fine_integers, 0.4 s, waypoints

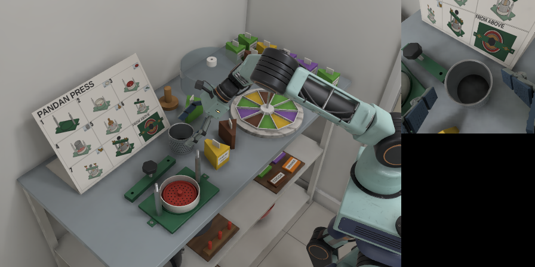R 656 -28 927, 54 42 -73, 62 -79 0, 125. Base. Camera 125 907 1941, 32 -65 -69, -89 -45 0
65580,-2805,92667,-25702,-8893,-10130,12525,0,0,0

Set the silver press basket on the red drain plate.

66452,-2247,90434,-25729,-8957,-10232,10909,-26,-11,1
